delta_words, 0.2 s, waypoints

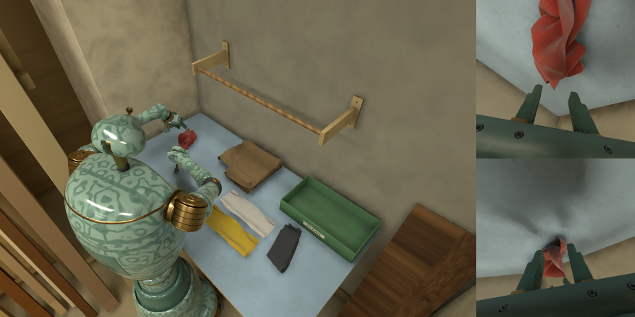R -357 1109 1148, -17 70 69, -98 -6 -19, 36. L -366 1065 1355, 40 84 37, -89 26 37, 42. Base. Camera 1158, -2 70 71, 100 2 0

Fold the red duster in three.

R left 1 up 1 tipaway 0 L right 0 tipaway 0 B500500500
